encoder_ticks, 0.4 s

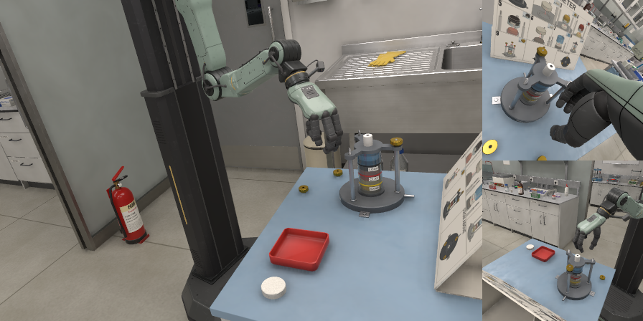R joints 10 2 111 -12 -78 18, 572 -106 156, 0 0 -100, 88 -48 0, 36, tips 19 28 149, 31 84 150, 8 83 150, -14 48 79. Torso joints 825. Base. Camera 1067 -914 562, -65 65 -40, 75 64 -19
2157,2071,3315,1914,1158,2253,36,19,28,149,31,84,150,8,83,150,-14,48,79,825,0,0,2048

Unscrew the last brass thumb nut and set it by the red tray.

2079,2158,3250,1771,1060,2484,36,19,28,149,31,84,150,8,84,150,-14,48,79,825,0,0,2048
